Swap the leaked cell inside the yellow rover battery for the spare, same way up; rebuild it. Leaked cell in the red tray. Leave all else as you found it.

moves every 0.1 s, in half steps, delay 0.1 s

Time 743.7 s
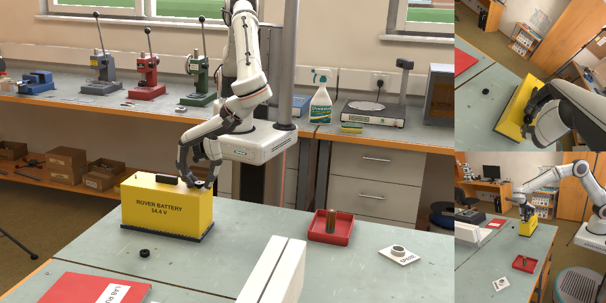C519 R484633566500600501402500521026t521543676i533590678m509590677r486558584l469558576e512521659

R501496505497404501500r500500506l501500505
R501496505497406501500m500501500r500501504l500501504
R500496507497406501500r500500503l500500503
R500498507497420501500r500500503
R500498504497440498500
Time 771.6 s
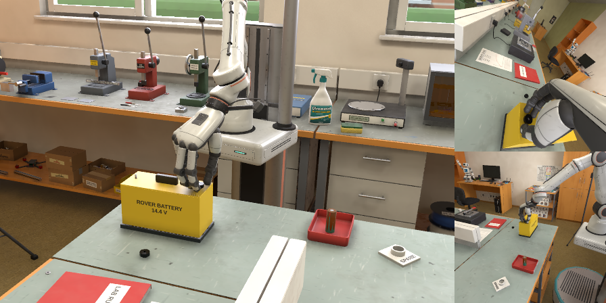C519 R484633566499600501436500423027t522543676i534592678m509591678r486560583l469558575e507510680

R498498503498492499500
Ri500499500
hold
Rt500502500i500496500m500497500r500498511l501497509
Rt500503500i500495500m500496500
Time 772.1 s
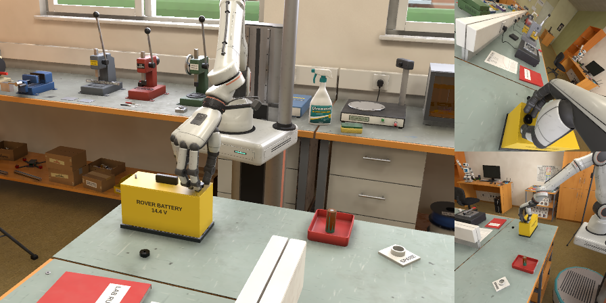C519 R484633567500600500439500421026t521543676i534591678m508590678r486559585l469557577e506510681

Ri500495500m500496500
Rt500503500i500496500m500501500
Rt500507498i499496498m500496498r500500499
Rt501517495i498491497m500491496r500500496l501501497
R499498502500506500500t501513495i498493497m500492497l501501496
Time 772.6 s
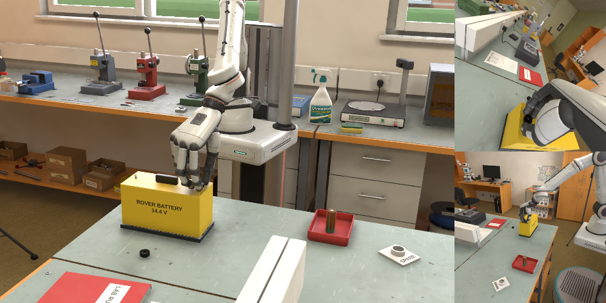C519 R484633567500600500439500421016t521549675i534585677m509587677r486558593l470555584e506510681

R499498502500524500500t502516495i498492498m500492497r500500496
R499498502500544500500t502520493i498490497m500490496r500500496l501501496
R502498501500568500500t503525491i498488496m499488495r500500496
R500498500502584501500t503528489i498486495m499486494r500501496l501501497
R500498500502592501500t503530488i497485494m499485493r500501496l500501497
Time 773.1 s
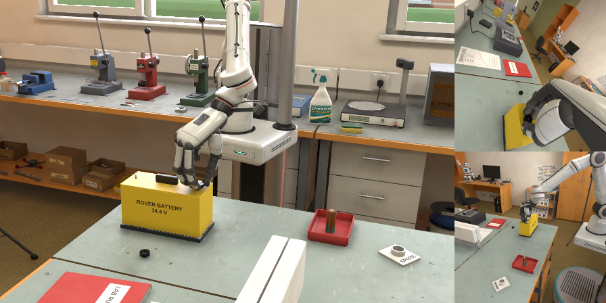C519 R484633566500600499408500460014t522550675i534584677m508585677r486558586l470557577e510513672

R500498500502594501500t503529489m500486494r500501496l500501497
R499498502503598499500t502527490i498486495m500487495r500501496l500501497
R497498501503600499500t502525491r500501496l500501497
R497500501503602499500t502523492i498488496m500489496
R497500501503602499500t501521493i498490497m500490496r499502498l500501499
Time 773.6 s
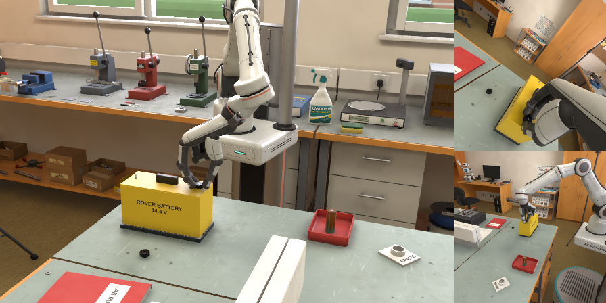C519 R484633566499600499413499550013t522550675i534584677m509585677r486559580l469559573e512528650

R497500501502604497500t501517495i498492498m500491497
R497500501502608497500t501516495i498493498m499492497
R496500502499610497500t501513496i498494498m499493497
R498500503499610497500t500511496i498495498m500494497r500501499
R498500503500604496500t500510497i499495498m500495498
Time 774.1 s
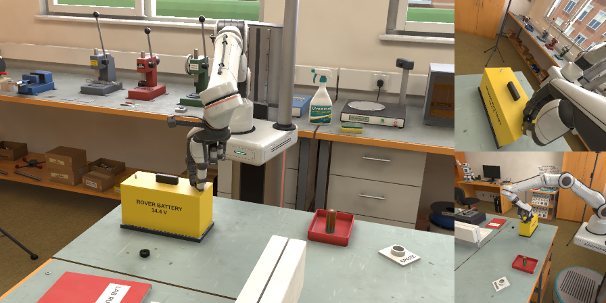C519 R484633566498600500497500600015t522549676i534584678m508585677r485561580l469560572e501549634

R499500502500594496500
R499498502498584496500t501515496i499493498m500493497
R499498502498568496500t501517494i498491497m500491496
R499498502498548496500t501513496i498493498m500493497
R501498503497508498500t500504499i499498499m500498499
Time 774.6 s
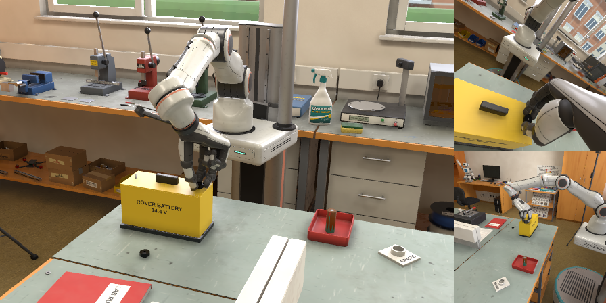C519 R483633566499600502563499577014t522549675i534584678m509585677r486561579l469560572e491550634

R501496503497468498500t500499500i500501500m500501500
R502496501498438499500t500498500i500502500m500502500
R502496501500422500500t499498500i500502500m500503500
R501498503500408500500t499498500i500501500m500503500
R501498503501398503500
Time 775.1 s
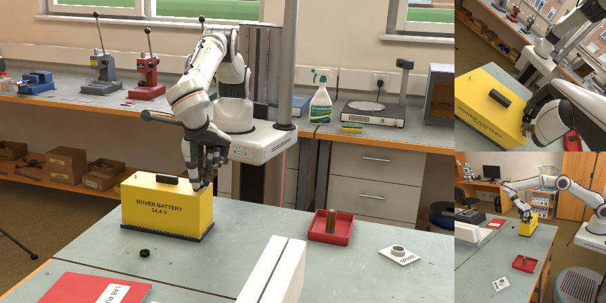C519 R484633565501600500512500599021t522546676i534589678m509589677r486561579l469560572e499550633

R502496504501390503500i500500499
R502496504501388503500
R500494504501390503500
R500494504500392504500
R500494504500396504500
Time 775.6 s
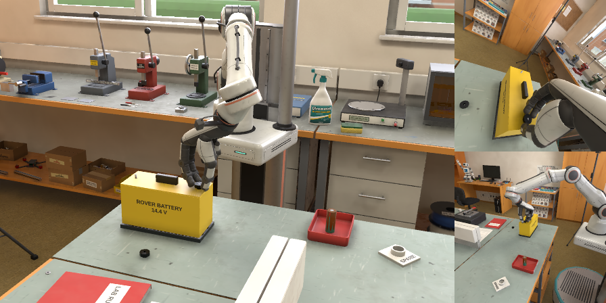C519 R484633566501600500421501562022t522545676i534589677m509590677r486561579l469560572e511532646

R502494504498396503500t500499500i500501501r501498503l500498503
R501494505499398502500t500498501r501499505l500497504
R500496507499402502500i500501501m500501501r501495507l500497508
R500496504497404501500t500497500i500502500m500502500r499498508l501500505
R500496504497406501500t500498500m500502500r499500506l501500503
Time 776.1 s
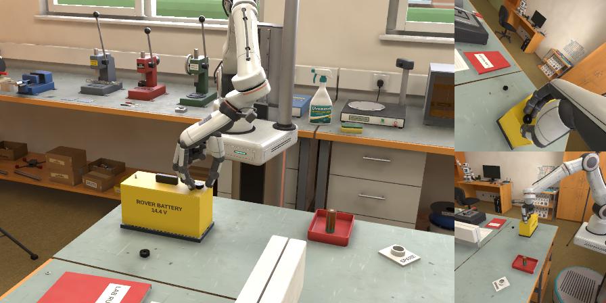C519 R484633566500600501404501472026t522543676i534590678m509591678r487557587l469556580e510515669

R499498506496408502500m500501500r499501505l501500502
R499498506496422502500r500500503l500500502
R497498505497442501500l500500502
R498498503498468499500r500500502l500500502
R496498502498486499500r500500501
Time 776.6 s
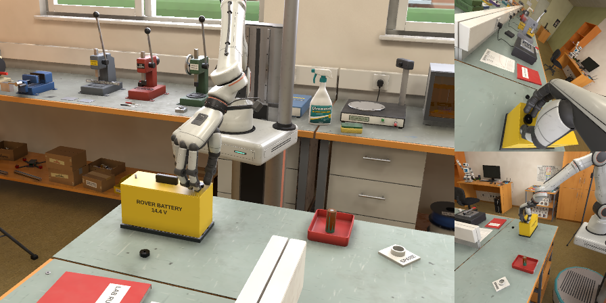C519 R484633567500600501438500422028t522542676i534591678m509592678r486557592l469557582e507510681

Rt499499500l501499501
Rl501499501
hold
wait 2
R501502503
R501504503
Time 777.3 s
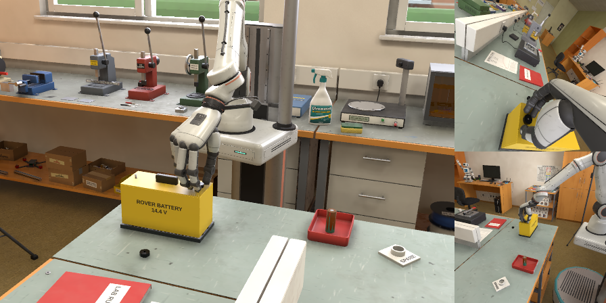C519 R484633567500600500439500421029t521541676i534591678m509591678r486557593l470556584e506510681

R499498502
Rt500500501
hold
hold
hold
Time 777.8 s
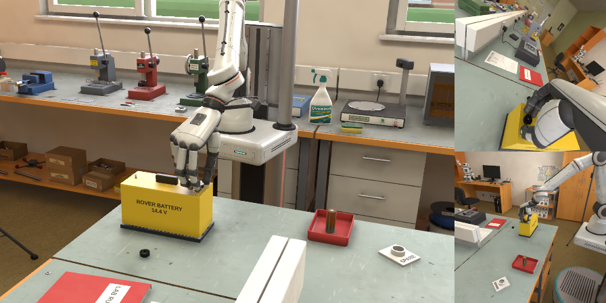C519 R484633566500600500439500421029t521542677i534591678m509591678r486557593l470556584e506510681

hold
Rt500504499i500498500m500498500r500500501l500500501
Rt500507499i500496500m500495500
Ri500496500
Rt500504500i500495500m500495500
Rt501503499i499498499m500498499r500500499
Rt502518494i498492497m500491496r500500496l501500497
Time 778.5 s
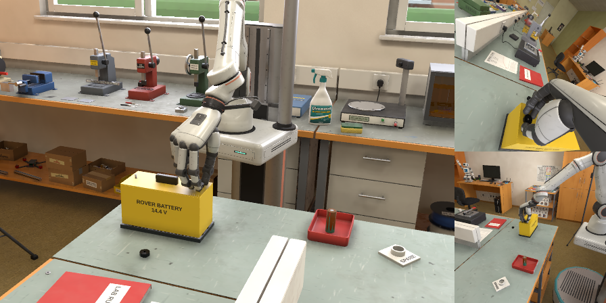C519 R484633566500600500439500421018t521547676i534586678m509587678r486557594l469556585e506510681

Rt504532488i497486495m499485493l501501496
Rt504532487i498486495m499484493r500500496
R499496502t503526490i498488496m499486494r500500496l501501496
Rt503525491r500500496
R499496502t502524491m500487494r500501496l501501497
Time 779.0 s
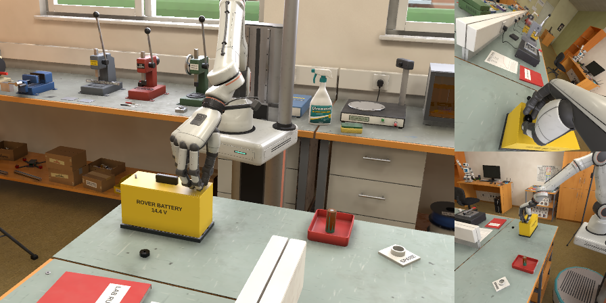C519 R484633567500600500439500421014t521550675i534585677m508586677r486557587l470557579e506510681

R499496502500504500500t502520493i498491497m500490496r500501496l500501497
R499496502500506500500t502519494i498492498r500501496l500501497
R499496502500508500500t501518494r499501496l500501497
R499496502500508500500i499492498m500491496r499501496l500501497
R498498503500508500500t501517494i499493497r499501497
